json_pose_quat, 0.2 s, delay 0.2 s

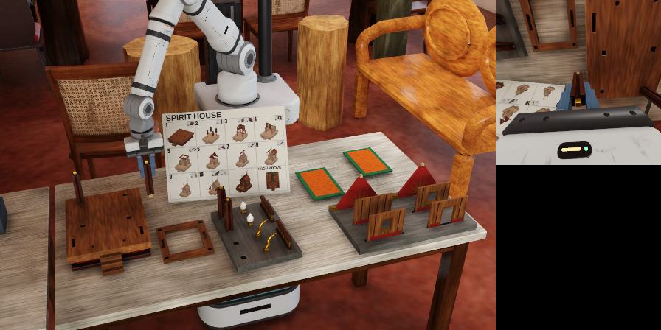R 388 -378 181, 1 0 -100, 2 -100 0, 21. Base. Camera 1901 -465 1105, -82 22 -52, 27 96 -2
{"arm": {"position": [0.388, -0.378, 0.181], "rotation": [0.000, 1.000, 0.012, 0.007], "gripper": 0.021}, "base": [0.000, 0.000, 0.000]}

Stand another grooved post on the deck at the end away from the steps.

{"arm": {"position": [0.320, -0.445, 0.181], "rotation": [0.002, 1.000, 0.006, 0.005], "gripper": 0.001}}
